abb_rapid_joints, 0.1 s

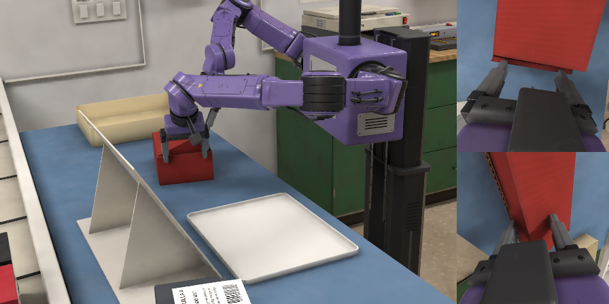R joints 129 21 63 108 -60 -79 17, 498 -29 994, 40 -2 -92, 92 -5 40, 60. L joints 106 41 74 88 -34 -82 -29, 551 111 967, -2 -43 -90, -100 5 0, 90. Torso joints 699. Base. Camera 749 1532 1481, -20 -92 -34, -97 23 -5
T_ROB_R: MoveAbsJ [128.7,20.8,63.0,107.7,-59.8,-78.9,16.9], vmax, fine, tool0;
T_ROB_R: g_MoveTo 60.3;
T_ROB_L: MoveAbsJ [106.3,41.0,74.3,88.0,-33.9,-82.1,-28.9], vmax, fine, tool0;
T_ROB_L: g_MoveTo 89.6;
Set_torso [698.5];
Set_base [0.0,0.0,0.0];

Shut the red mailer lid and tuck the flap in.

T_ROB_R: MoveAbsJ [126.0,20.7,63.9,103.8,-52.2,-81.6,12.3], vmax, fine, tool0;
T_ROB_R: g_MoveTo 80.4;
T_ROB_L: MoveAbsJ [105.9,40.6,74.0,88.0,-34.6,-81.6,-28.9], vmax, fine, tool0;
T_ROB_L: g_MoveTo 89.5;
Set_torso [697.7];
